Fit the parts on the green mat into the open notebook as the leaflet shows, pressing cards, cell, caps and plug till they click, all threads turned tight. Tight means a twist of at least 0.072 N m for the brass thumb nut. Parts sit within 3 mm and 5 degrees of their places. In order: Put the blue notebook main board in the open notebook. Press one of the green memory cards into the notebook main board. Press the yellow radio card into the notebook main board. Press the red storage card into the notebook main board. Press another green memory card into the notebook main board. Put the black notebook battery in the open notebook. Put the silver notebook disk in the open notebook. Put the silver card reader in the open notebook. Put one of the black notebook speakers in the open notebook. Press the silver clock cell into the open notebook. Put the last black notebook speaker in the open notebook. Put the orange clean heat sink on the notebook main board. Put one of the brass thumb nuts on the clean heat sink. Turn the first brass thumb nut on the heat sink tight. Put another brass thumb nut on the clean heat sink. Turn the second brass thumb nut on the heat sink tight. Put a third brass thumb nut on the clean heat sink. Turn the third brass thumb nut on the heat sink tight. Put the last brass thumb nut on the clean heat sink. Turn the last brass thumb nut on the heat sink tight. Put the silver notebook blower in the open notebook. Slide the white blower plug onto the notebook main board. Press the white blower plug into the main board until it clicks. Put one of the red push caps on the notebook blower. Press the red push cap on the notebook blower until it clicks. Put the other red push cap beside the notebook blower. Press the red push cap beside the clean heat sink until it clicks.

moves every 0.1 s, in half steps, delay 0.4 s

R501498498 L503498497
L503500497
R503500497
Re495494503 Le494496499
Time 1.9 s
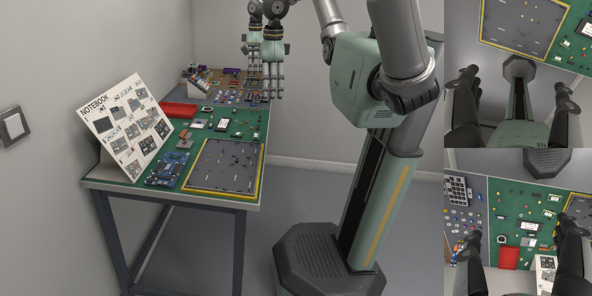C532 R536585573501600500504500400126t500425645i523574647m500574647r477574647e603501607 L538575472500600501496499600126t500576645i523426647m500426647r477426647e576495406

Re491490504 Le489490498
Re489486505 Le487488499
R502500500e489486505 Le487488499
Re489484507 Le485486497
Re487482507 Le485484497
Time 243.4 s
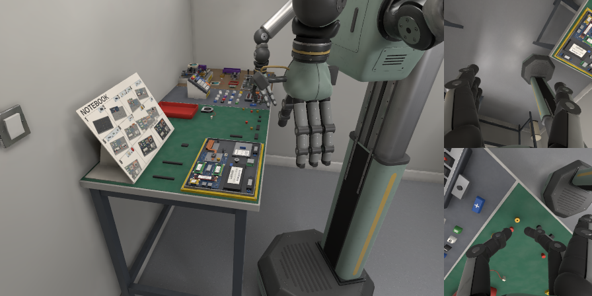C532 R548640595500600499557499418021t500480645i523601631m500518647r477602629e597515616 L538566369500600501483499598126t500576645i523426647m500426647r477426647e600484333

hold
hold
hold
hold
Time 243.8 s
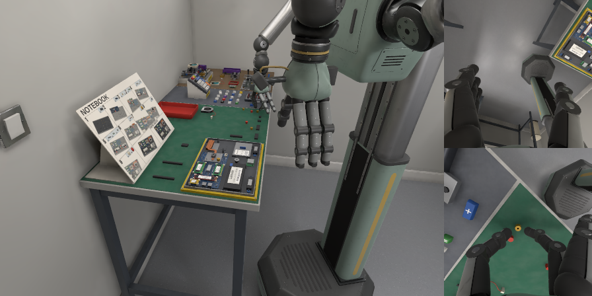C532 R548646596500600499557499418021t500480645i523601631m500518647r477602629e592517616 L538566369500600501483499598126t500576645i523426647m500426647r477426647e600484333

R502498496
hold
hold
hold
hold
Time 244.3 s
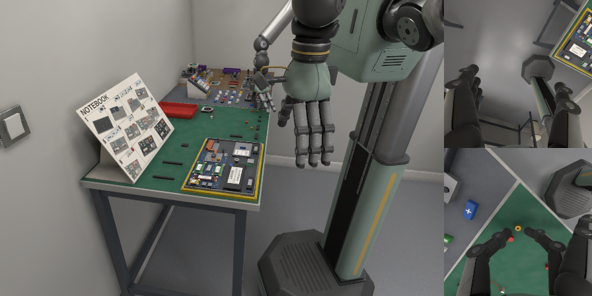C532 R548646595500600499556499417021t500480645i523601631m500518647r477602629e592517616 L538566369500600501483499598126t500576645i523426647m500426647r477426647e600484333

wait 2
R500510500
R500522500502500502500
R502520500
R504514500e480498500
hold
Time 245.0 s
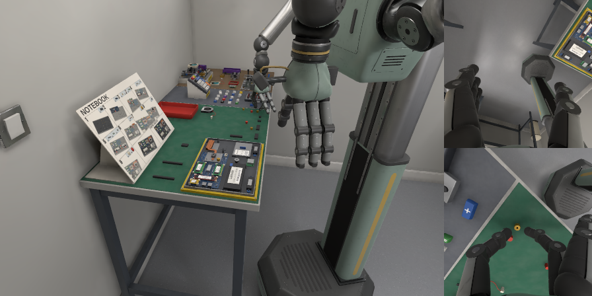C532 R548647595500600499557499417021t500480645i523601631m500518647r477602629e591517616 L538566369500600501483499598126t500576645i523426647m500426647r477426647e600484333

hold
hold
Rt500504500i500502498m500497500
Rt500505500m500495500
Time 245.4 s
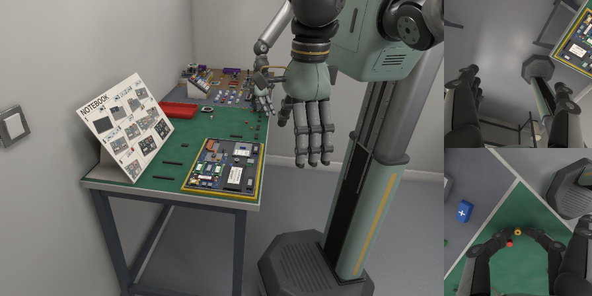C532 R548650595500600500556500417021t500480645i523601631m500518647r477602629e588517616 L537565369500600501483499598126t500576645i523426647m500426647r477426647e600484333

hold
R502500498t500506500m500495500
Rt500506500m500495500
Rt500506499m500495500
Rt500507499m500498500
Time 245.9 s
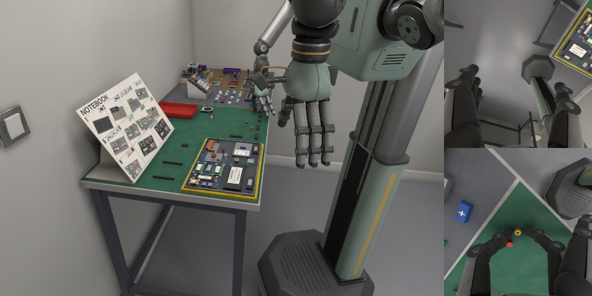C532 R548650595499600500556501417016t500482645i523600631m500516647r477602629e588517616 L538566369500600501483499598126t500576645i523426647m500426647r477426647e600484333

Rt500504498i500502498m500495498r500500501
Rt500506497i500499501m500491496r500495504
Ri500496503r500494505
Rt500507497i500495504m500490496r500492507
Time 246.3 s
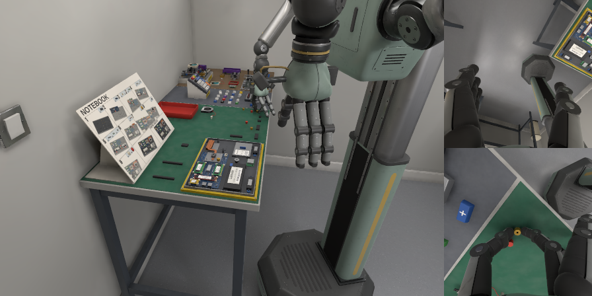C532 R548650595499600500556501417010t500485646i523600632m500512647r477602629e588517616 L538566369500600501483499598126t500576645i523426647m500426647r477426647e600484333

Rt500507498i500495504m500491497r500496503
Ri500494504r500498501
hold
Ri500497502r500497502
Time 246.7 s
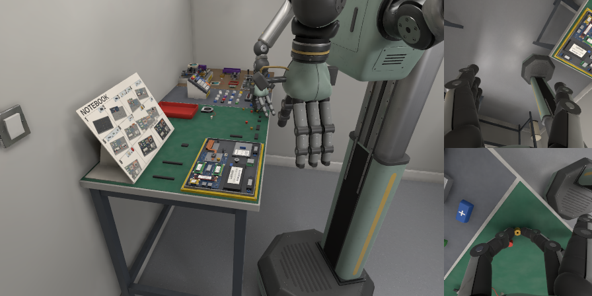C532 R548650595500600500556501417008t500485645i523597634m500511647r477595636e588517616 L538566369500600501483499598126t500576645i523426647m500426647r477426647e600484333

R502494500i500496503r500495503
R502484500
R502466500
R502446498i500501499m500491496r500496502
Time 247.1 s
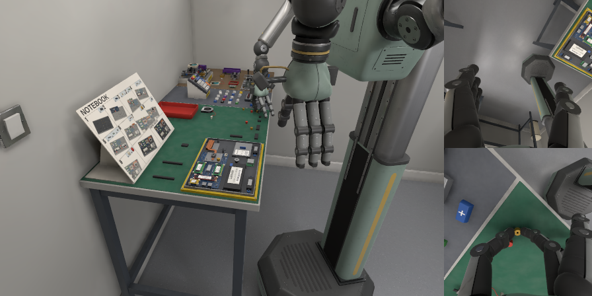C532 R548650595500600500556501417007t500486645i523590639m500511647r477592638e588517616 L538566368500600501483499598126t500576645i523426647m500426647r477426647e600484333

R492442481500496500500
R477452452500490500500i500503498r500496502
R463472427500486500500i500499500r500497502
R451488412500482500500
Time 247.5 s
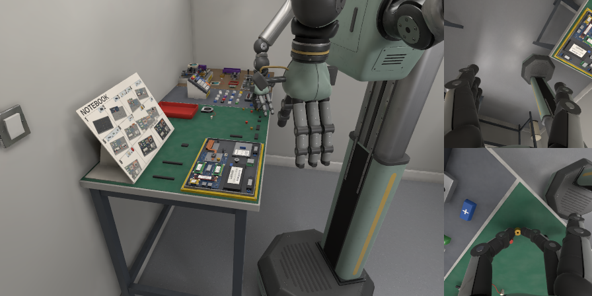C532 R548645595500600500557500418007t500486645i523588641m500511647r477587641e593515616 L537566369500600501483499598126t500576645i523426647m500426647r477426647e600484333

R449498407500480498500
R451500406500480498500i500497502r500499500
R453500408500482500500i500496502
R453498406498482502500
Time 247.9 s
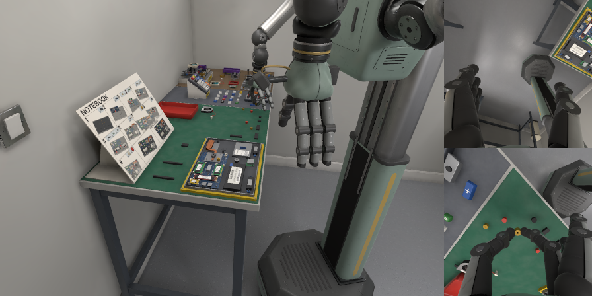C532 R542637583499600500563500422007t500486645i523589640m500511647r477583643e586517616 L538566368500600501483499598126t500576645i523426647m500426647r477426647e600484333

R455498408500482500500
R453498406500480500500e393524452
R453498408500480500500e396518444
R451498408500482500500
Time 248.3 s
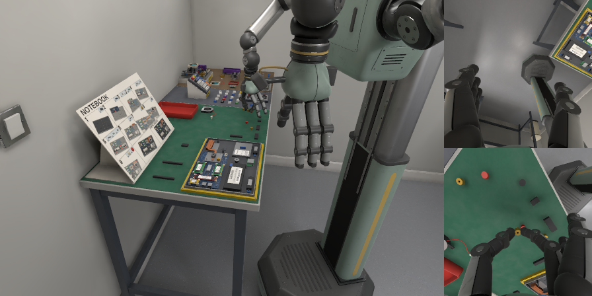C532 R530637563500600500574500433007t500486645i523585642m500511647r477582643e565523612 L537566369500600501483499598126t500576645i523426647m500426647r477426647e600484333

R453500406500482500500
R453498408500482500500
R453498408498482500500
R453498408498480500500
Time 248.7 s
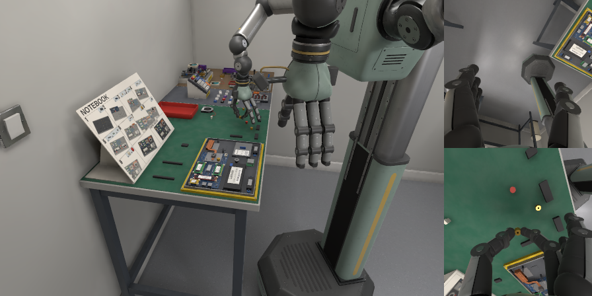C532 R520637543500600500583500444007t500486645i523583643m500511647r477582643e542528600 L537566368500600501483499598126t500576645i523426647m500426647r477426647e600484333

R453498408500480502500e431504412
R453498408500480502500
R451498406500482500500
R451498406500482500500
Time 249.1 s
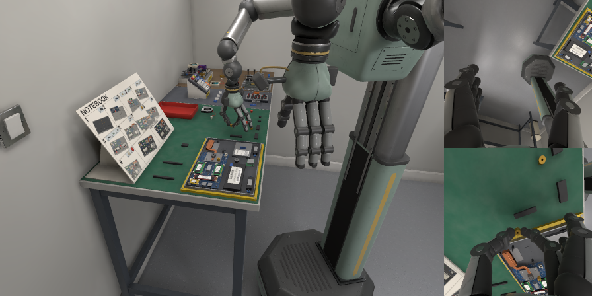C532 R509637522500600500590499457007t500486645i523583643m500511647r477582643e525532583 L538566368500600501483499598126t500576645i523426647m500426647r477426647e600484333

R455500414498482500500
R460502422498482502500
R470512443500486502500
R485528469
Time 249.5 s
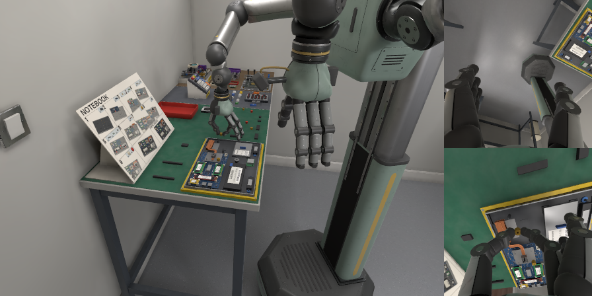C532 R498637501500600500595500470007t500486645i523583643m500511647r477582643e513533563 L538566368500600501483499598126t500576645i523426647m500426647r477426647e600484333

R495530488
hold
hold
hold
